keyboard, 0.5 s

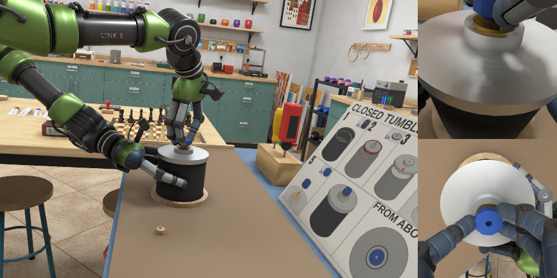R -32 206 760, -1 100 -1, -52 -2 -85, 20, tips 0 -19 144, 12 17 146, -12 18 146. L -41 287 757, 92 34 18, 19 1 -98, 102, tips 0 60 145, 12 -60 147, -12 -59 147. Camera 354, 3 26 97, 99 -11 0

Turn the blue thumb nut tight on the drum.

R> a2 q57 z9 thumb 0 -8 1 index 0 7 1 middle 0 8 1 L> x15
